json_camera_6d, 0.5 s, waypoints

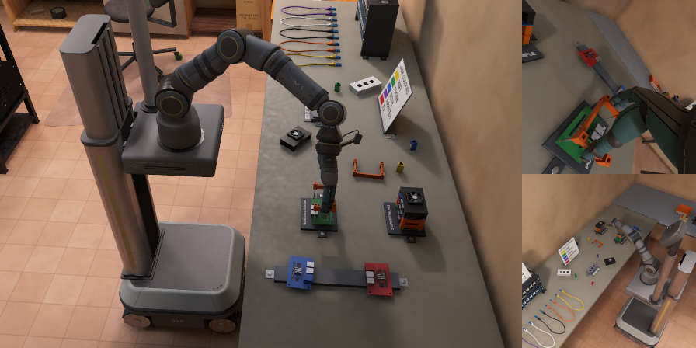R 169 57 1256, -7 70 71, -8 70 -71, 81, tips 13 -9 104, 18 84 105, 4 84 105. Base. Camera 1000, 1 -71 -70
{"arm": {"position": [0.169, 0.057, 1.256], "rotation": [0.994, 0.105, -0.001, -0.076, 0.705, -0.705], "gripper": 0.081, "thumb": [0.013, -0.009, 0.104], "index": [0.018, 0.084, 0.105], "middle": [0.004, 0.084, 0.105]}, "base": [0.000, 0.000, 0.000]}

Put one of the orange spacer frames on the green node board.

{"arm": {"position": [0.169, 0.072, 1.271], "rotation": [0.994, 0.106, -0.002, -0.076, 0.705, -0.706], "gripper": 0.066, "thumb": [0.013, -0.001, 0.105], "index": [0.018, 0.079, 0.105], "middle": [0.004, 0.080, 0.105]}, "base": [0.000, 0.000, 0.000]}
